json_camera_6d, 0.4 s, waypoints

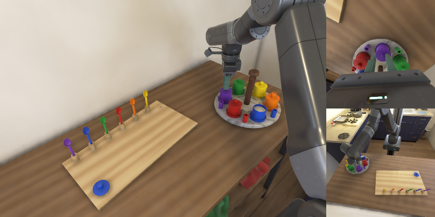R 273 -104 908, 7 76 64, 17 -64 75, 29. Base. Camera 631, -7 -77 -64
{"arm": {"position": [0.273, -0.104, 0.908], "rotation": [-0.983, -0.058, 0.176, 0.172, -0.642, 0.747], "gripper": 0.029}, "base": [0.000, 0.000, 0.000]}

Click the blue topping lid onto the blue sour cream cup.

{"arm": {"position": [0.153, -0.050, 0.822], "rotation": [-0.991, -0.019, 0.135, 0.115, -0.644, 0.756], "gripper": 0.032}, "base": [0.000, 0.000, 0.000]}
